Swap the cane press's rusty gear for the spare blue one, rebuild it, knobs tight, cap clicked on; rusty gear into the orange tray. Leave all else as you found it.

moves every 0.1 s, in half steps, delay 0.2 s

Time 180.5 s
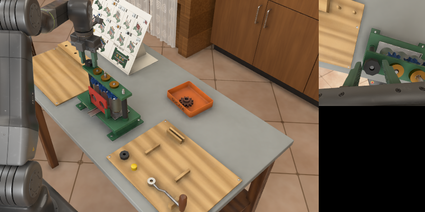C543 R429703527500600500597500475045e407605446

R498498498500384500500
R501498496500382500500
R501498496500382500500
R500498498500384500500
R500498498500384500500
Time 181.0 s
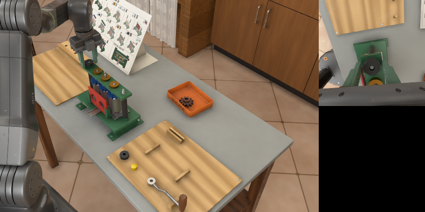C543 R429702527500600500573500569045e407605446

R501498496500384500500
R501498496502384500500
R498498498502382500500
R500498498500390500460
R500498498500434500460
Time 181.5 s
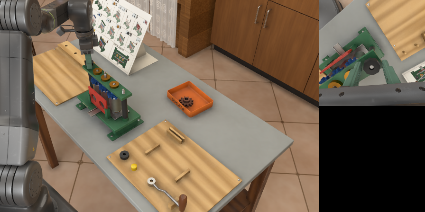C543 R429702527500600500470500595045e407605446

R501498496500478500460
hold
R500498498500500500461
hold
hold
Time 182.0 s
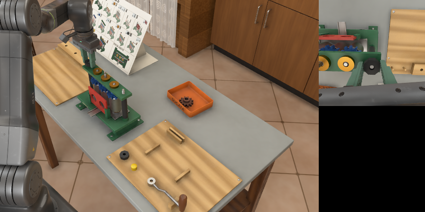C543 R429702527500600499426500567035e407605446

hold
R500498498502550500500
R500498498500600500500
R500498498500616500500
R498498498500616500500
R498498498500618500500
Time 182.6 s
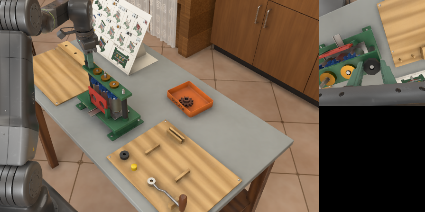C543 R429702527500600500466500594035e407606446

R500498498500618498500
R500498498500616500500
R500498498500616500500
R500498498500618500500
R500498500500618500500
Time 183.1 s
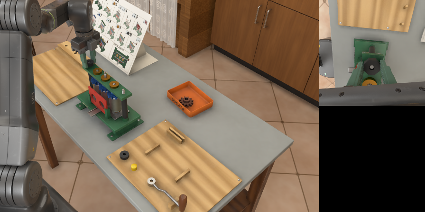C543 R429703527500600500570500571035e407605446

R500498500500616500500
R500498500500616500500
R500498500500616500500
R500498500500618500500
R500498498500618498500
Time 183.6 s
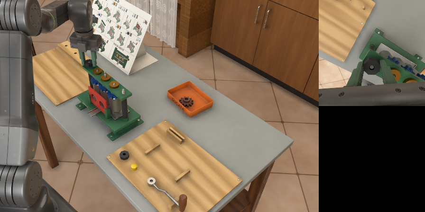C543 R429703527500600500591500458035e407605446

R500498498500616498500
R500498498500616500500
R500498498500618500500
R500498498500618500500
R500498498500616500500
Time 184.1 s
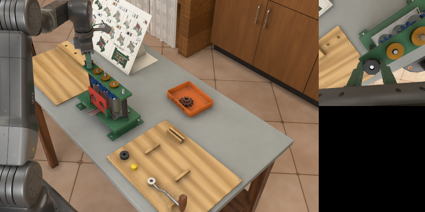C543 R429703527500600500501500400035e407605446

R500498498500616500500
R500498498500616500500
R500498498500618500500
R500498498500610500510
R500498498500566500509
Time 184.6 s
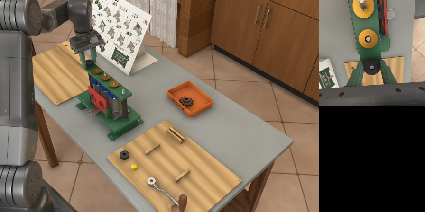C543 R429703527500600500416500446035e407605446

R500498498500522500500
hold
hold
hold
R501498496500492500500
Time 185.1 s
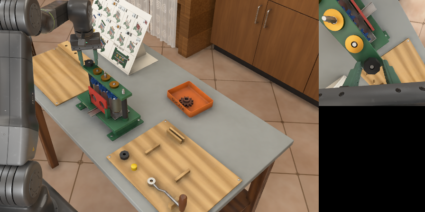C543 R429703528500600500401500484044e407605446

R501498496500450500500
R501498496500406500500
R501498496500388500500
R498498498500384500500
R498498498500382500500
